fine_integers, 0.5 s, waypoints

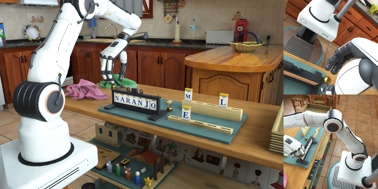R 547 107 157, 2 2 -100, -99 16 -1, 37, tips 21 37 176, 33 95 178, 9 96 178, -14 57 94, -30 56 84. Camera -351 -651 425, 79 54 -29, 56 -83 -1
54684,10694,15709,-20183,23763,19,3672,2098,3738,17637,3343,9526,17801,879,9554,17776,-1402,5728,9354,-3014,5593,8387

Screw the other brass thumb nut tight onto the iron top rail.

57753,721,16709,-27739,14586,4,3768,2103,3696,17622,3344,9517,17803,872,9624,17771,-1405,5729,9342,-2972,5599,8410
